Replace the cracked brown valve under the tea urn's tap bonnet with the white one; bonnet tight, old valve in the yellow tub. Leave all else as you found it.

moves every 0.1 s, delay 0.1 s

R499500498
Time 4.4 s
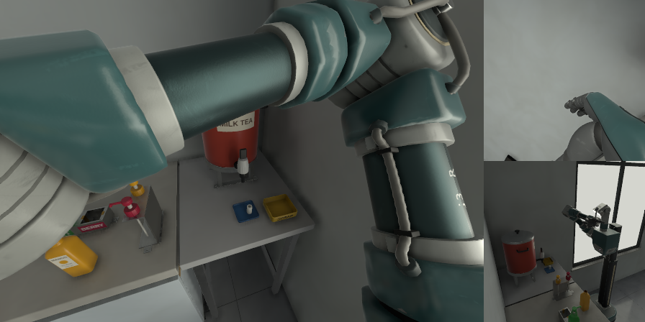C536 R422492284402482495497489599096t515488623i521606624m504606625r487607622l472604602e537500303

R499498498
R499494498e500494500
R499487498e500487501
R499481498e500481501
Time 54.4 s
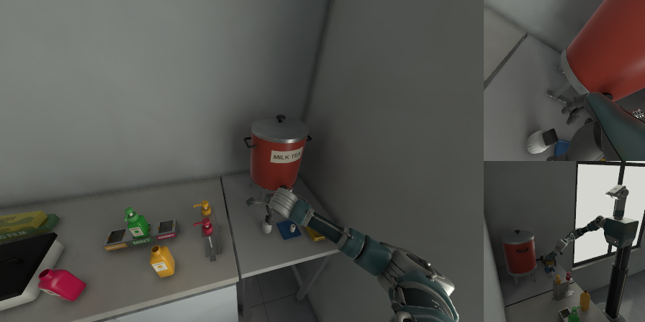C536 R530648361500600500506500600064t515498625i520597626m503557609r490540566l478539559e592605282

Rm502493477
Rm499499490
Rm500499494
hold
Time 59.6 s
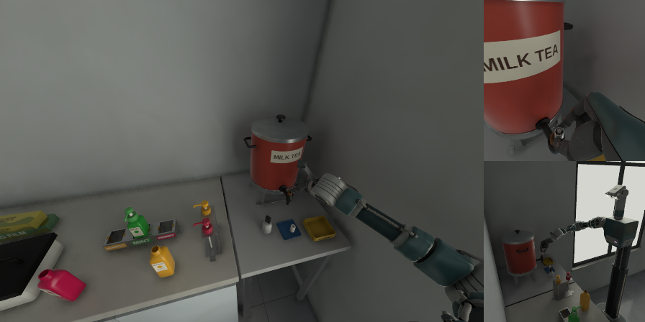C536 R558623370457583537565500576005t515532624i516558626m507545563r490543556l478541551e613584264

R511544474e506502476
R510550478e500516476
R509548480e497521477
R508542480e496520478
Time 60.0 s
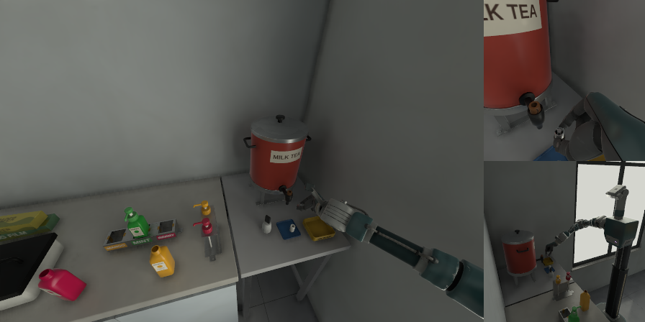C536 R563642360457583536565500576005t515532624i516558626m507545563r490543556l478541551e614589254

R507534482e496516482
R505525487e497511487
R503515492
R500506496
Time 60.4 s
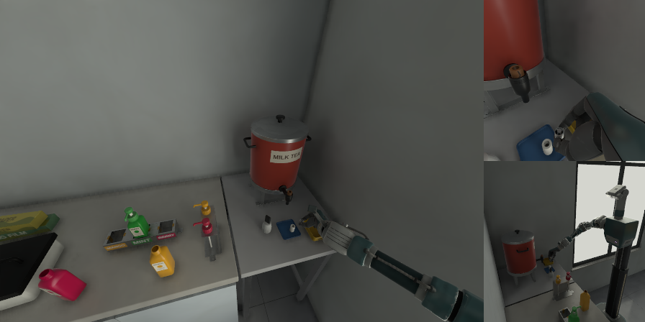C536 R566656353457583537565500576005t515532624i516558626m507545563r490543556l478541551e612594248

hold
R499499499
hold
R496500501
R490503505
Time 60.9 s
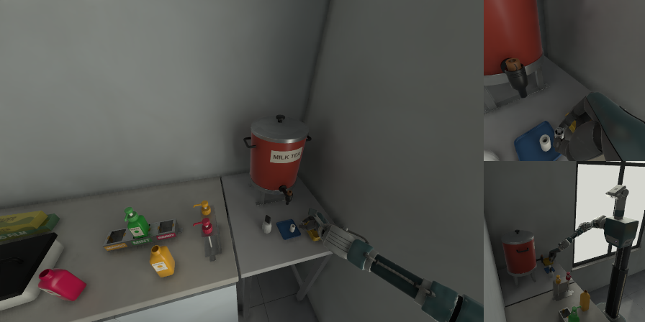C536 R566657353457583536565500576005t515532624i516558626m507545563r490543556l478541551e612595248

R486505508
R485506509
R488506507
R493506503
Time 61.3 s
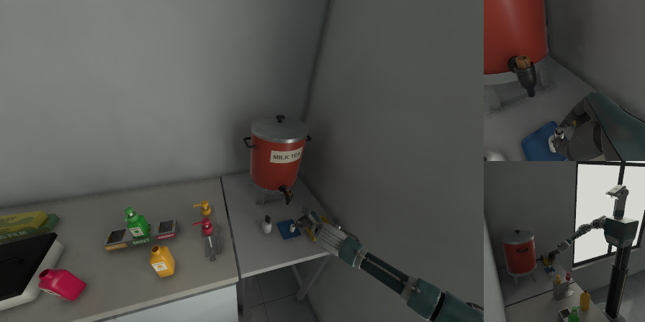C536 R561659357457583536565500576005t515532624i516558626m507545563r490543556l478541551e608602251

R498505500
R499505499
R499506499
R499506499
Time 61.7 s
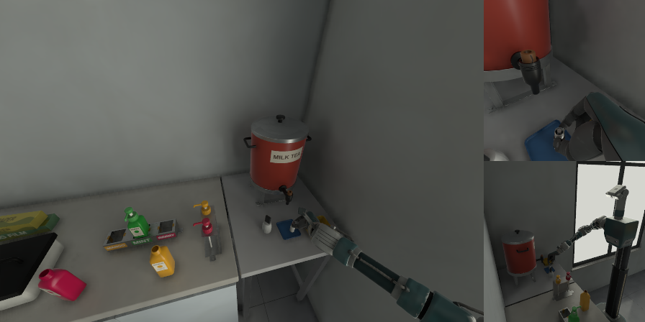C536 R560662357457583536565500576005t515532624i516558626m507545563r490543556l478541551e606604251

R499504499
hold
hold
R500501498500499500500t500506498i501494498
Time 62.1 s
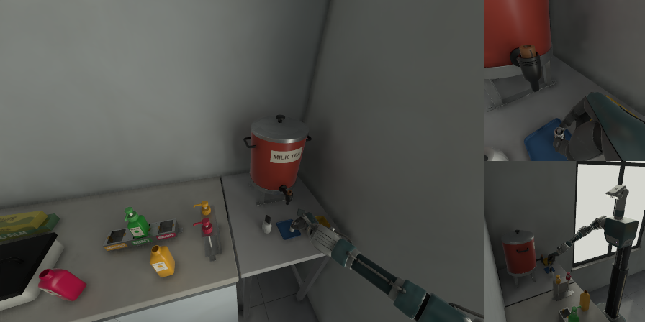C536 R560663358457583537565500576005t515532624i516558626m507545563r490543556l478541551e606605251

Rt499500500i500499500
R500501499500499500500t500499500i500501500
Rt500499500i500502500
Rt500498500i500502500
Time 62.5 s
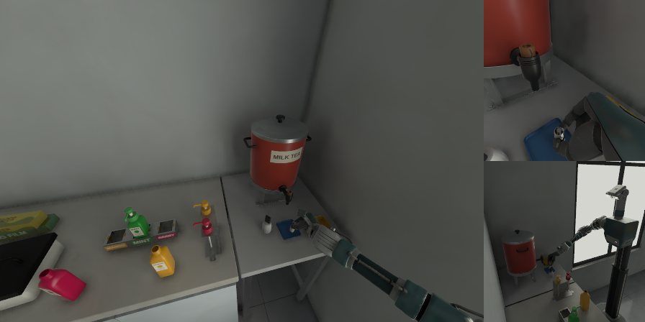C536 R560664358457583536564500577007t515530625i516559626m507545563r490543556l478541551e606604251

Rt500497500i499503500
Rt500492500i499509500m500498503r500498504l500500502
R499497499i499511500m500499503r500499504l500499503
R500491498m499499508r500498507l501498506
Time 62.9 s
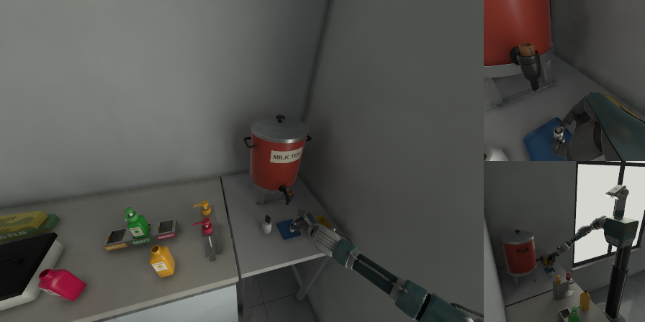C536 R560664357457583536564500577014t515525625i515565626m507544564r490542558l478541552e606604251

R502483496i500504500m499500505e510483502
R503474497r500500504l500500503
R504467500500501499500m500500502r500500502l500500502
R502462508m500500502r500500502l500500502
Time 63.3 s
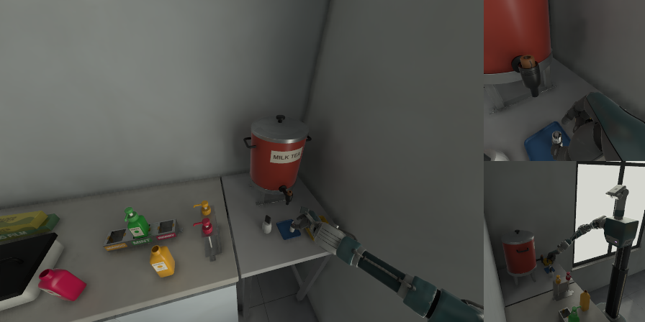C536 R561656357457583536564500577021t515522625i515572626m506544570r490541564l478540557e611596252

R500459517500501500500m500500502
R500459522500501500500t500501500m500500502e506476522
R500460522499500499500m500500502r500499501l500500501
R497464519m500500502
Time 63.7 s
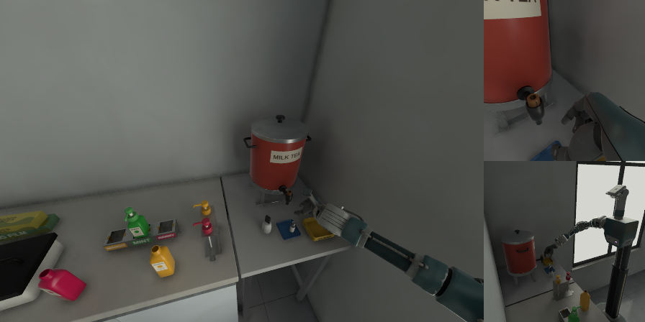C536 R562638365458583537565500576021t515522625i515572626m506543572r490541565l478539559e613587261

R494470515m500500502
R493478511
R494486507
R496493503
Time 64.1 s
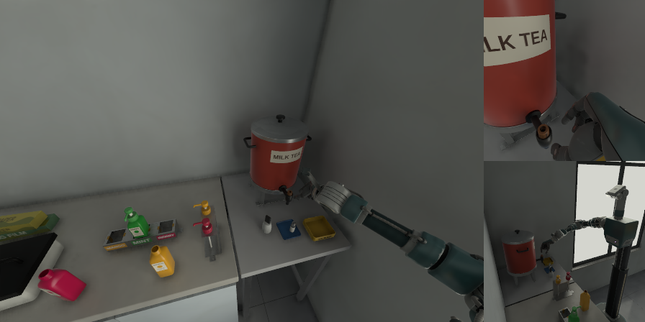C536 R560627371458583536565500576020t515523625i515572626m506543574r490540566l478539560e611586266

hold
hold
R493504503
R488509507t500503500i500495500
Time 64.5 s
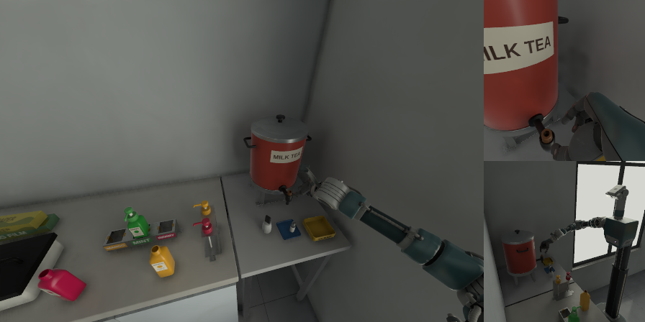C536 R559626372458583536565500576020t515523625i515572626m506543574r490540566l478539560e610588267

R488510508t500506500i500493500
R491508506i500493500
R494506502t500505500i501492500
R496505500t500505500i501492500
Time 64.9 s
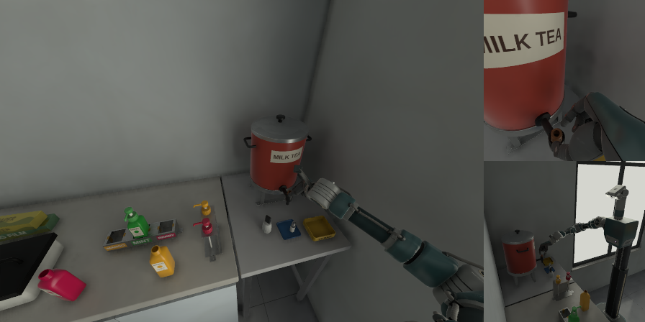C536 R555630375458583536565500576011t515528625i515565626m506543574r490540566l478539560e606595270

R498503500i501492500
Rt500500499i500496499
R498500499t500510497i501488496m500500499r500500499l501500499
Rt501520493i503480491m500500497r500500497l501500497
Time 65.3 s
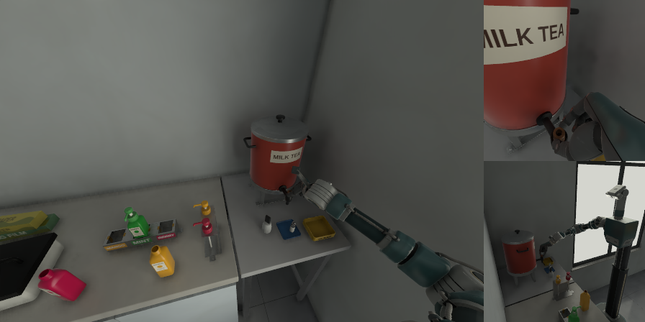C536 R555631376458583536565500576008t515529625i516561626m506543574r490540566l478539560e605596270

Rt503527490i505474488
Rm500500497r500500497
Rm500500497r500500497l501500498
Rt504524491m500500497l501501498
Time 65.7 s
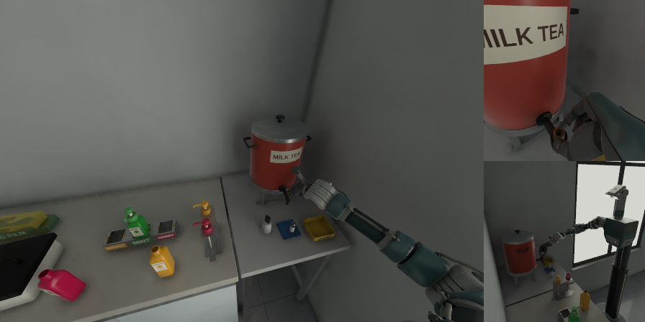C536 R555631376458583536565500576005t514532624i516559626m506544571r490540562l479539556e605596270

R498499498i505474488m500500497r500500497l501501498
R498494498m500500497r500500497l500500498
R498488498
R498483499i505475489m500500497r500501497l500500498
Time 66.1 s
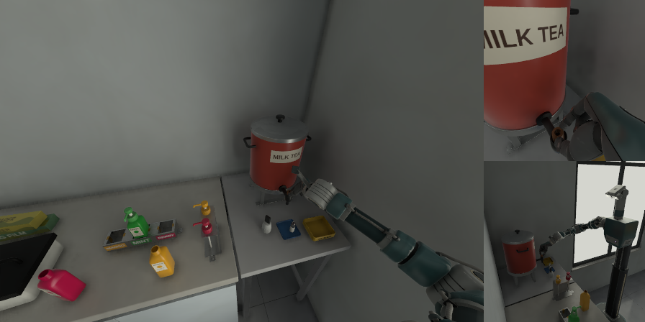C536 R555630375459584535565500576002t512534623i516558625m506544567r490540559l479540554e606595270

R497480499
R498481498t504514495i503486494m500500497l500501498
R505482497t504515494i503485493m500501498r499501499
R518492492t502495503i499507503m500500509r500500509l500499507e515476490
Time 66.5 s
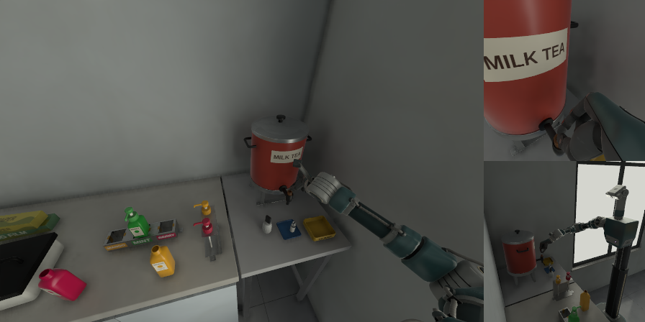C536 R556622375458583536565500576000t513540622i517548623m506544564r490541557l479541552e608591271

R517500492t502499503i499504503e514479489
R507501495i499503502l500499507
Rt501504501i500498501m500500503
Rt500505500
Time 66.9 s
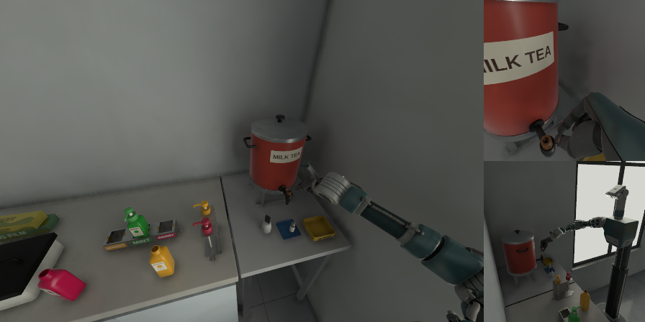C536 R560622373458583536565500576000t515539625i516553625m506544574r491541566l479539559e611586268

Rt500503499i500497499
R498502499t501496499i500504500
R496504500t501487499i499514500
R495505500t500483500i498518500
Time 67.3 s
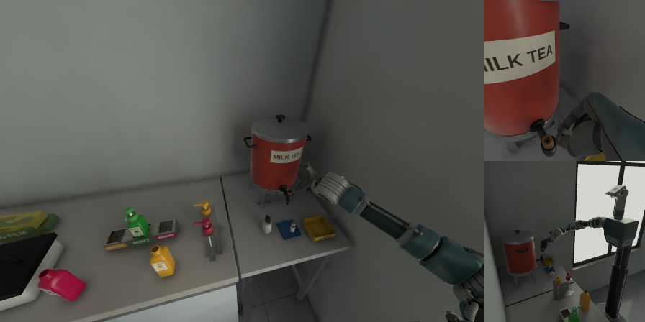C536 R559623374458583536565500576000t515536624i516556626m506543574r491541566l478539560e610587268

R495505501i499515500
R495505501
R494504500
R495504500
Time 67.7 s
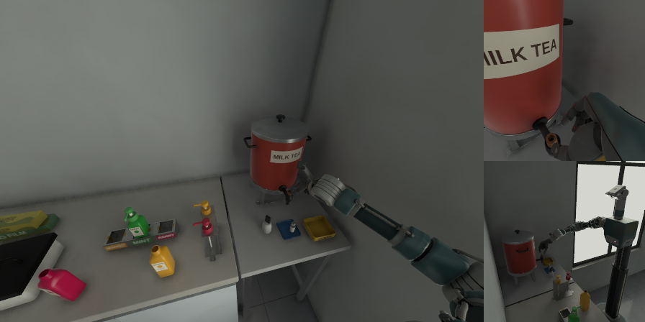C536 R557626375458583536565500576019t515523624i515571626m507543574r491541566l478539560e609590269

R495505500
R495505500
R495506501
R495507501
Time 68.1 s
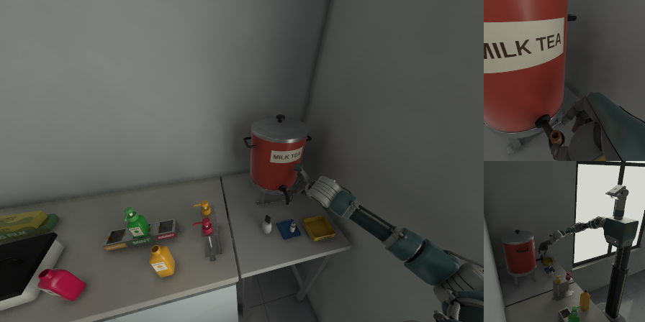C536 R556628375458583536565500576020t515522624i515571626m507543574r491541566l478539560e607593270

R496509501t500505500i500495500
R497508501t500506500i500494500
R497505500t500506500i500494500
R498502499t500505500i500494500
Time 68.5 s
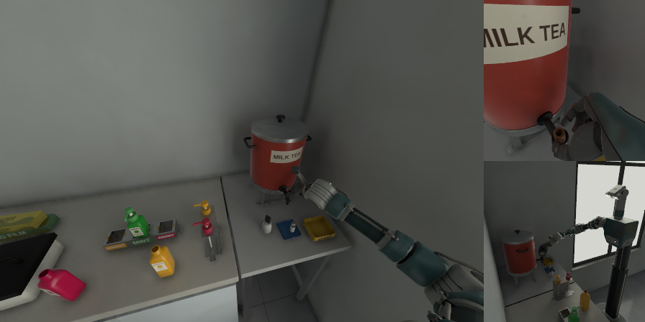C536 R554632376458583536565500576012t515527625i515566626m507543574r491541566l478539560e605596270

R499500499t500499500i500494500
Rt500501499i500497499
Rt501508498i501492498m500500499r500500499l500500499
Rt501511498m500500498r500500498l500500498
Rt501509498i501492498
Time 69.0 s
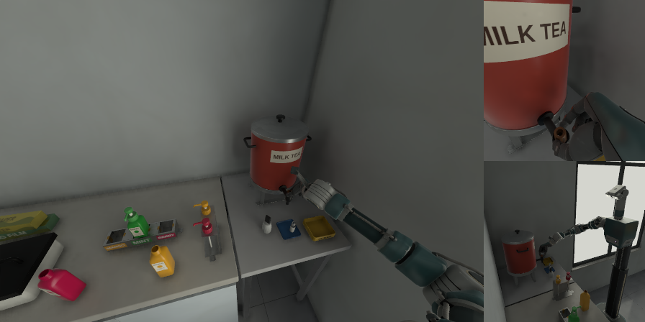C536 R554632376458583536565500576008t515529624i516561625m507543573r491541565l478539559e605597271

Rt500509498i501492497m500500498r499500498l501500498
Rt500510498i501490497m500500498r499500498
Rt501511497i502489497m500500498l500501498
Rt501513497i502488497m500500498r500500498
Rt501514496i502487496m500500498
R499500498t501516496i502486495
R500500498t501517495i502484494r500501499l501500499
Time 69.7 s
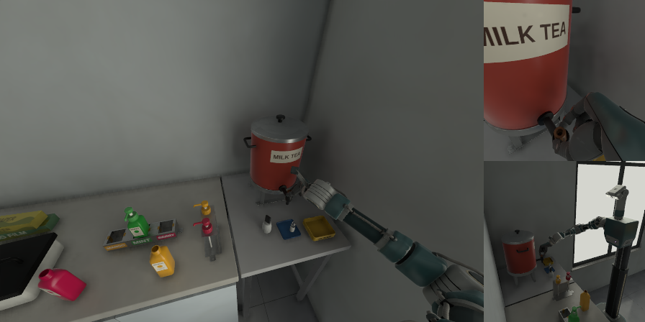C536 R554632376458583536565500576007t515530624i516561626m507544569r490541562l478540556e605596271

hold
R501499497t501519494i503482493m500500499r500501499
R500496497
R500493498t501520493i503480492m500500498r500500499l500500499
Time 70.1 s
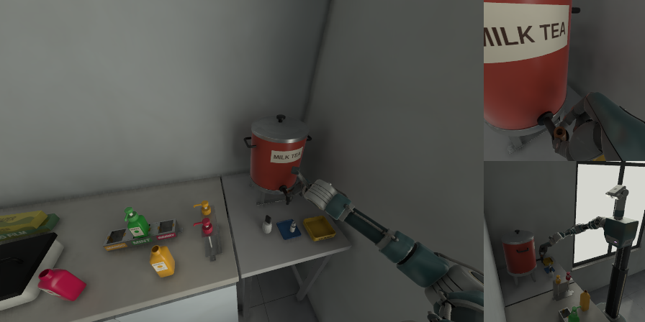C536 R555631376458584536565500576006t515531624i516561626m507544568r490541561l479540555e606596270

R499490498t501521493i503479492
R499487498t502522492i504478491r500500499
R499484498t504523492i504477490m500500499r500501499
R500482498t505524491i504476490
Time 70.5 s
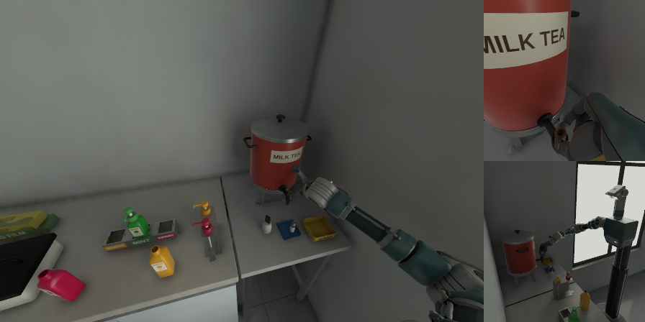C536 R554628375458584536565500576005t512532624i517560626m507544567r490541560l478540554e606594270

R502478498t507525491i503475489m500500499r500501499l500501499
R508481495t508526490i498476488r500500499
R520498489t511526490i499475487m500501499e517474487
R530513484t512528489i503474487m500501499r500500499
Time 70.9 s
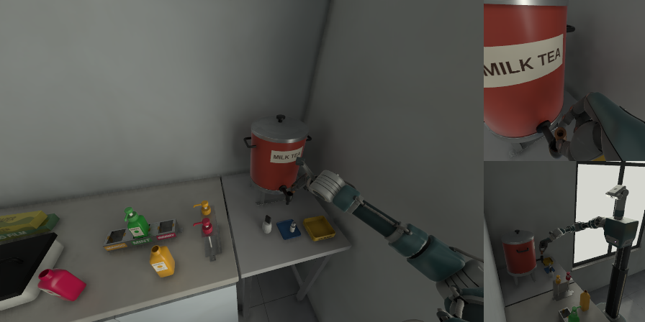C536 R559622374458583536565500576005t511532624i517559625m507544566r490542559l478541553e611587268

R533525482t510525491i503477490m500501498r500501498l500500499
R531533482t506518494i502486495m500500497l500501498
R529537484t502518494i502485495r500501498
R528539486t502522492i502481492
